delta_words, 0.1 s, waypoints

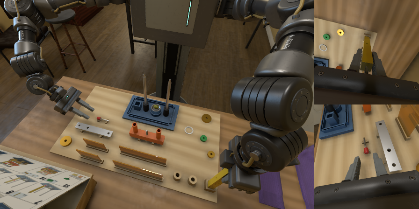R -287 592 399, 74 64 -20, -26 0 -96, 32. L 202 459 114, 0 100 0, -26 0 -96, 24. Base. Camera 1442, 2 80 61, 100 -2 0

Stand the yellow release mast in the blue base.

R right 1 ccw 1 L up 1 tipaway 0 close 15 B500500500
